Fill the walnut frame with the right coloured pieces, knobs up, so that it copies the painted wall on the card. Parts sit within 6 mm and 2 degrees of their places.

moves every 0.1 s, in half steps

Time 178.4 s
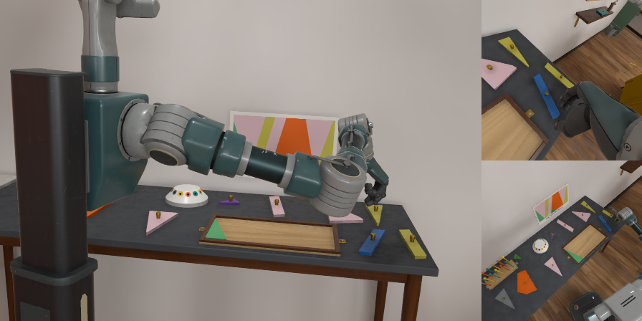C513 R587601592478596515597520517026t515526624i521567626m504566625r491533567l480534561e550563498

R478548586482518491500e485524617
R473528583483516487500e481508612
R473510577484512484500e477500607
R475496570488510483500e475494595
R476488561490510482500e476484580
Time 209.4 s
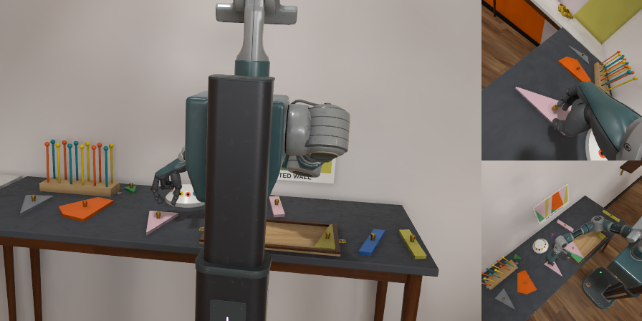C513 R445619631499600499402499518026t515526625i521567625m504566625r491533567l480534561e549574602

R452516507504520502500e463476509
R478516504502510500500e480496501
R494512500e492504499
R498504498500502502500
hold
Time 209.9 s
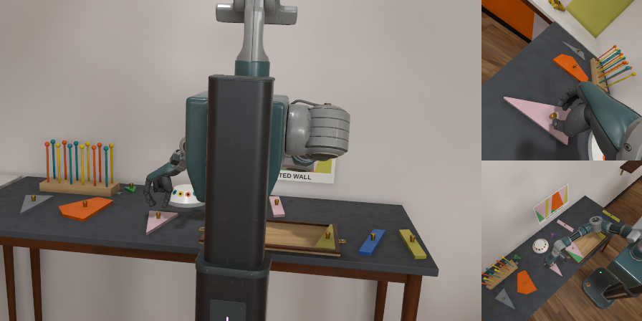C513 R440622632498600500403498525026t515526625i521567625m504566625r491533567l480534561e543571603

hold
hold
hold
R502500498
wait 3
R500510498
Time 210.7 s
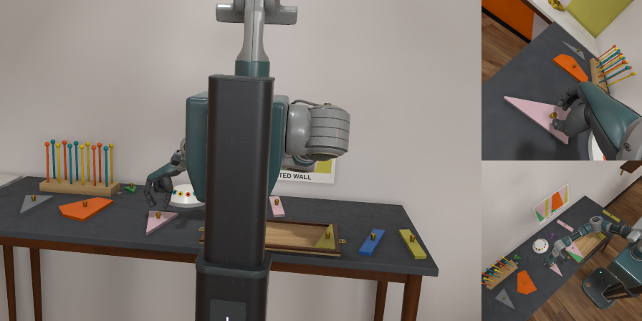C513 R440622632498600500403498525026t515526625i521567625m504566625r491533567l480534561e544571603

R500520498500500498500
R498528498
R498528500
R500526500
R500520500
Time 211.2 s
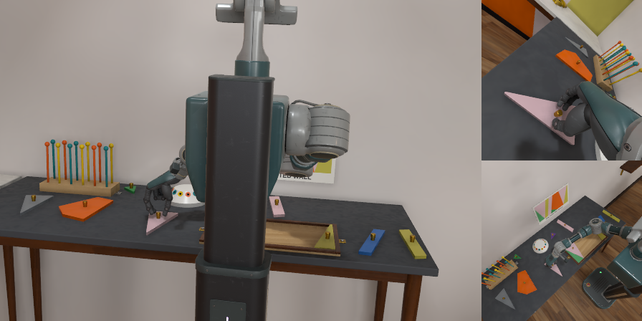C513 R440629632499600500403499525026t515526625i521567625m504566625r491533567l480534561e542574602

R500510498
hold
hold
Rt500508499i501497500m500497500
Rt499507500i501494499m500494497
Rt499507500i501494499m500493497
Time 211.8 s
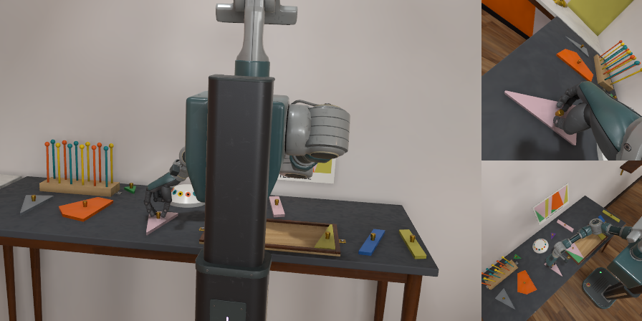C513 R440630632499600500403499525015t515532625i522563625m504561623r491533567l480534561e542575602

Rt500507500i500494499m500494498
Rt501507500i500495499m500495499
Rt501508499i499495499m500495499
Rt501512497i499494498m501495498
Ri499494498
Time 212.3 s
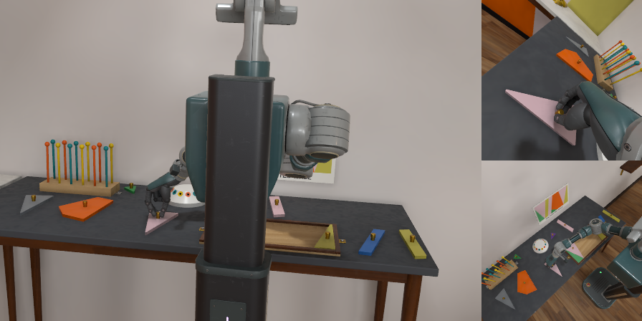C513 R440630632499600500403499525007t515536625i521558624m504558623r491533567l480534561e542575602

hold
Rt500512497
Rt499512497
hold
R500498498
R500490498
R500478498
R500456498
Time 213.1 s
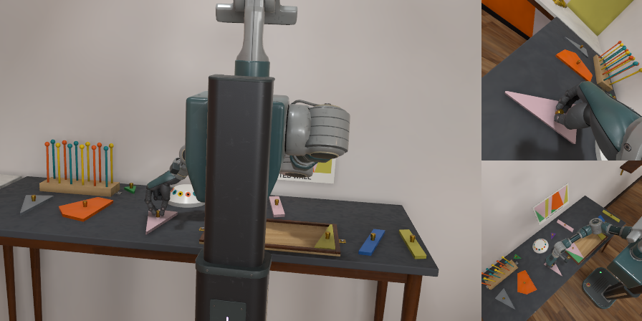C513 R440628632499600500403499525006t514537626i521558624m504558623r491533567l480534561e543574602

R500440498
R500438498
R500450496
R500472496
R500488498
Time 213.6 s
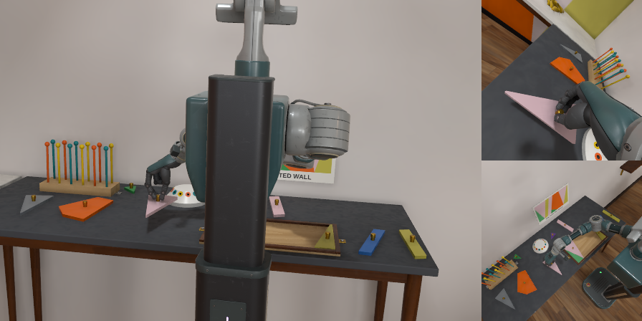C513 R440616632499600500403499525006t514537626i521558624m504558623r491533567l480534561e544569604

hold
hold
R504498498e506494502
R512494495
R534494494
